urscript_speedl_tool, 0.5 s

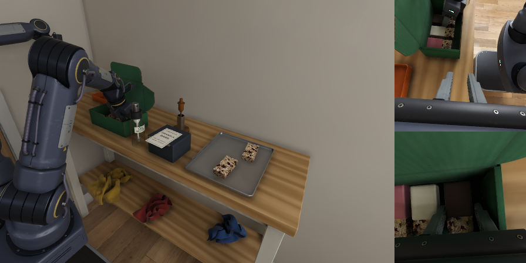R -280 439 818, 18 93 31, 86 1 -51, 51. L -549 273 889, 49 82 -29, -51 0 -86, 26. Base. Camera 460, 3 49 87, 100 -6 0

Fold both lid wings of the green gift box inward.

speedl(in_tool([0.033, 0.001, -0.126, 0.01, 0.00, -0.01]), a=5) # right
rq_move(137) # right
speedl(in_tool([0.036, -0.116, 0.007, -0.02, 0.00, -0.05]), a=5) # left
rq_move(195) # left
set_base([0.000, 0.000, 0.000])
